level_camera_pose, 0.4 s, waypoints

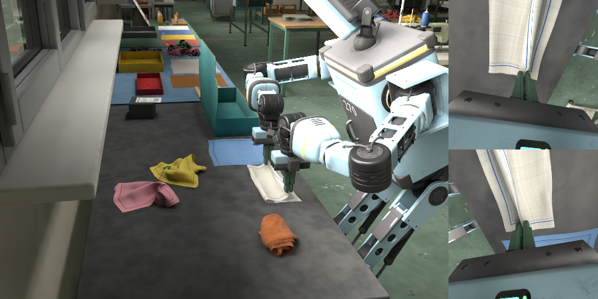R 164 672 1464, -1 100 -1, -98 -1 -18, 3. L 211 670 1263, 1 100 0, 99 -1 17, 2. Base. Camera 710, 1 40 92, 100 -2 0
R541668616499600499402499482003 L553667566501600500599499517002 B500500500

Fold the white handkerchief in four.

R534661615499600499402499482003 L545660564501600500599499517002
